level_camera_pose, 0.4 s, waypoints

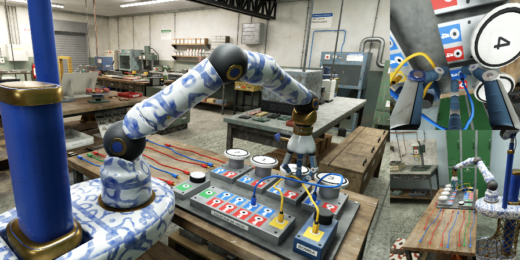R 358 386 863, 4 100 1, 98 -5 18, 29, tips 0 -22 146, 19 11 146, -20 11 147. Base. Camera 1363, 1 26 96, 100 -3 0
R589596466504600501598495518029t500500500i500500500m500500500 B500500500

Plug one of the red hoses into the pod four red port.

R589594466504600501598495518029t500500501m499501500
